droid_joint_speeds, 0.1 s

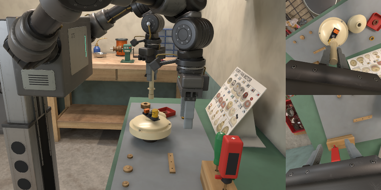R joints 127 42 -127 97 -77 25 137, 530 -376 288, 0 0 -100, -4 100 0, 64. L joints 122 1 -102 108 -68 27 160, 424 -1 294, 0 0 -100, 62 78 0, 18. Torso joints 751. Base. Camera 463 -957 539, -7 95 -32, 100 8 2

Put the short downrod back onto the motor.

[0.00, 0.00, 0.00, 0.00, 0.00, 0.00, 0.00, 0.41, -0.04, -0.01, -0.02, 0.01, 0.01, -0.05, 0.01, 0.92, -0.001, 0.000, 0.000, 0.00]
